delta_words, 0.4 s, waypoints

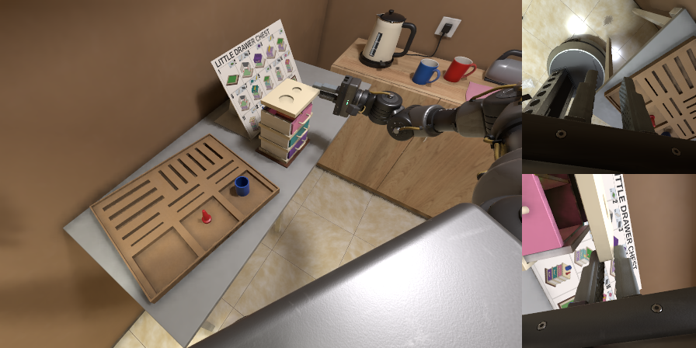R 175 425 664, -88 1 48, -1 -100 1, 13. L -495 293 79, 0 100 0, 9 0 100, 26. Base. Camera 640, 0 79 61, 100 0 0

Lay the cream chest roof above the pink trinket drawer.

R down 13 tipleft 1 close 5 L right 0 B500500500
